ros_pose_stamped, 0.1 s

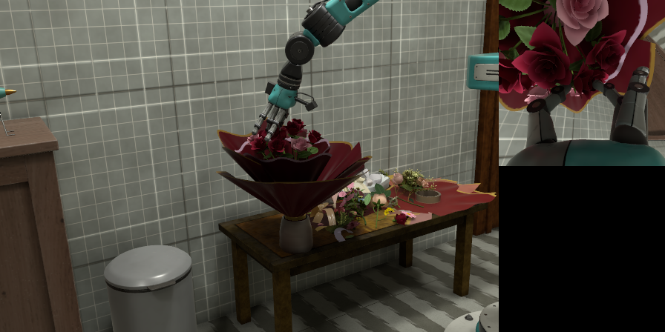R 387 604 368, 33 19 -92, -55 83 -3, 30, tips 0 -23 121, 19 75 118, 0 22 123, -19 74 117. Camera -714 1235 604, 86 -43 -25, -46 -89 -6
pose: {position: {x: 0.3868, y: 0.6041, z: 0.3683}, orientation: {x: -0.287, y: 0.938, z: 0.043, w: 0.189}}
gripper: {position: 0.0297}
thumb: {thumb_x: 0.0000, thumb_y: -0.0229, thumb_z: 0.1213}
index: {index_x: 0.0193, index_y: 0.0746, index_z: 0.1177}
middle: {middle_x: 0.0000, middle_y: 0.0216, middle_z: 0.1226}
ring: {ring_x: -0.0193, ring_y: 0.0744, ring_z: 0.1174}

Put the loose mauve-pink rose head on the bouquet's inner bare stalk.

pose: {position: {x: 0.3894, y: 0.6072, z: 0.3792}, orientation: {x: -0.286, y: 0.938, z: 0.043, w: 0.189}}
gripper: {position: 0.0137}
thumb: {thumb_x: 0.0000, thumb_y: -0.0127, thumb_z: 0.1186}
index: {index_x: 0.0193, index_y: 0.0759, index_z: 0.1165}
middle: {middle_x: 0.0000, middle_y: 0.0074, middle_z: 0.1187}
ring: {ring_x: -0.0193, ring_y: 0.0690, ring_z: 0.1203}
